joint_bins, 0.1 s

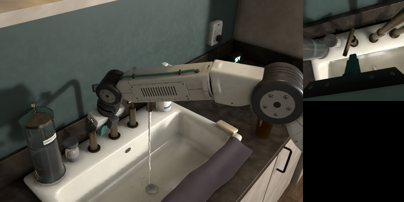R joints -66 45 62 -10 53 25, 608 716 1007, 27 26 -93, 71 -71 1, 0. Camera -176 582 1634, 84 -4 -54, -4 -100 1

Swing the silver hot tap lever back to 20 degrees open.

128 132 122 128 130 128 1
